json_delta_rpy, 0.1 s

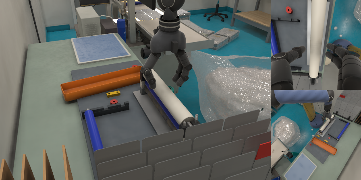R 605 -501 1035, 0 -1 -100, -99 16 0, 67, tips 0 -45 177, 15 43 178, -15 44 178. Base. Camera 1008 56 1442, -39 -75 -54, -88 47 -2

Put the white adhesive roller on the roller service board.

{"arm": {"position": {"x": 0.0, "y": 0.2, "z": -12.7}, "rotation": {"roll": 0.1, "pitch": 0.0, "yaw": 0.0}, "grip": 0.43}}
